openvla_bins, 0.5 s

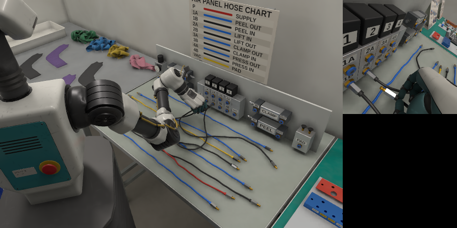R 130 -14 1281, 18 65 74, 84 29 -46, 0, tips 18 39 106, 19 54 108, 7 46 62, -10 43 56, -22 42 50. Base. Camera 854, -7 -77 -63

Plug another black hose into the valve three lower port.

170 143 131 130 149 145 0 129 132 125 129 125 125 128 128 128 128 128 128 128 128 128 128 128 128
